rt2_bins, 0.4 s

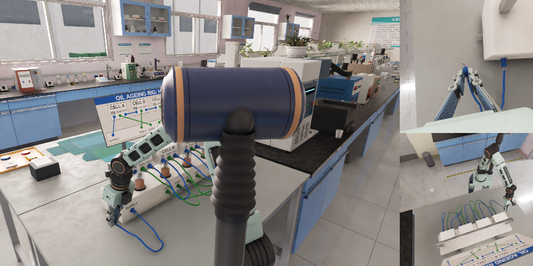R 484 270 84, 26 18 -95, 54 -84 -1, 12. Base. Camera -359 339 727, 84 -43 -34, -45 -89 2

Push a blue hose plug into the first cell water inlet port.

0 149 78 183 127 127 103 254 128 128 128
